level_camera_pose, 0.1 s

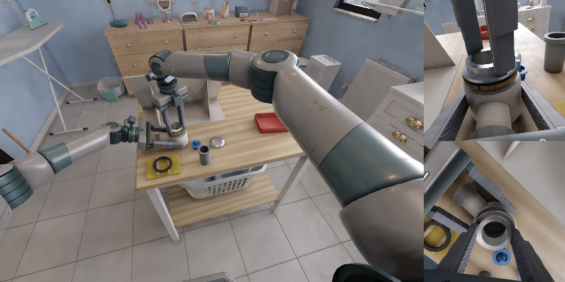R -150 495 563, 0 100 0, 66 0 75, 56. L -150 566 563, 91 34 24, 25 0 -97, 83. Camera 596, 0 72 69, 100 0 0
R462624391500600500566500575056 L463642391591534524525500403083

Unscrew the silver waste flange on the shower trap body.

R462624391500600501505499600046 L463642391591534523525500403073
